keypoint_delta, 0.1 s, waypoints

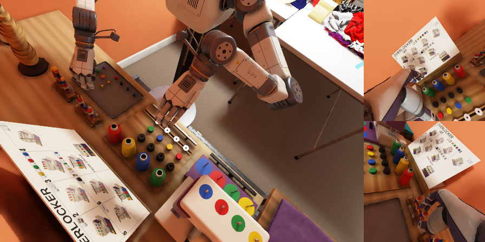R -227 634 506, 0 100 0, -4 0 -100, 27, tips 15 25 125, 23 68 125, 6 68 125, -10 40 66, -21 40 59. L 76 477 321, 0 100 0, 67 0 75, 96, tips 15 12 123, 21 -106 124, 4 -106 125, -13 -107 122, -28 -104 102. Base. Camera 1550, 19 85 50, 98 -22 0

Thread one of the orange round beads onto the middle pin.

R470530539500500507500500497t500500500i500501500m500500500l500500500 L500500500500500500500500500 B500500500
